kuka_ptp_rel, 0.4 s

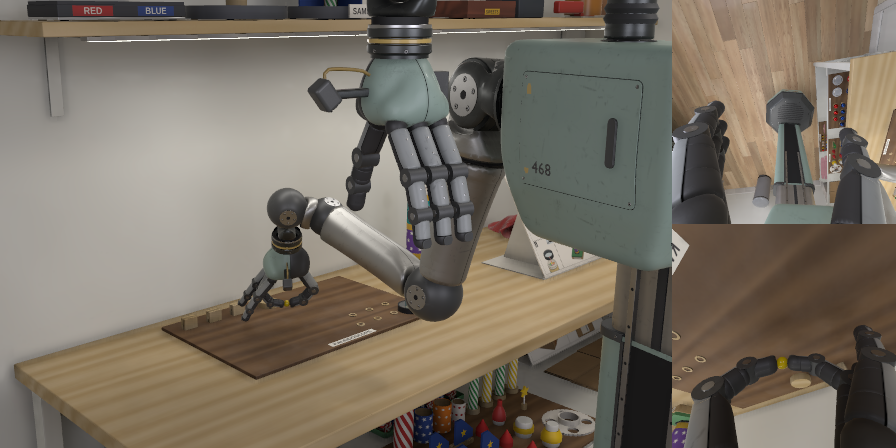R joints 5 9 76 104 -55 -105 -3, 213 -673 54, -11 -28 -95, 93 -36 -1, 8, tips 0 -15 129, 23 83 143, 0 11 130, -23 88 141. L joints 145 20 -119 104 -71 47 -102, 475 100 449, 0 0 -100, 0 -100 0, 126, tips 0 76 145, 23 -74 147, 0 -74 147, -23 -74 147. Torso joints 775. Base. Camera 911 734 634, -49 -84 -25, -87 50 0

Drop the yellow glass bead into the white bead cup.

R: PTP_REL {A1 -10.08, A2 -4.57, A3 -4.12, A4 10.45, A5 3.69, A6 3.46, A7 22.55}
R: GRIP(0.0)
R: SET_index({index_x 0.0, index_y -1.5, index_z 0.7})
L: PTP_REL {A1 -0.10, A2 -0.07, A3 -0.01, A4 -0.04, A5 0.05, A6 -0.07, A7 0.05}
